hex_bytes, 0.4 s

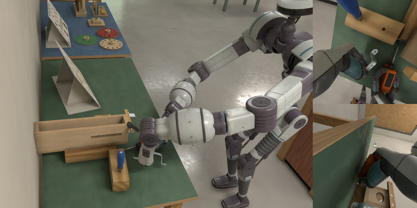R 75 1057 1066, -87 38 -32, 34 -2 -94, 36, tips 26 30 154, 30 87 155, 5 85 154. L 106 1004 955, 33 61 72, 14 -79 60, 2, tips 21 -47 153, 30 -69 155, 6 -69 154. Base. Camera 1888, 8 60 80, 99 -13 0

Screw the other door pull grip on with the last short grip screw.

7907E68087D8883809D44800800800800800800800800800800800800800800800FFF80080080080080D800800800800800800800
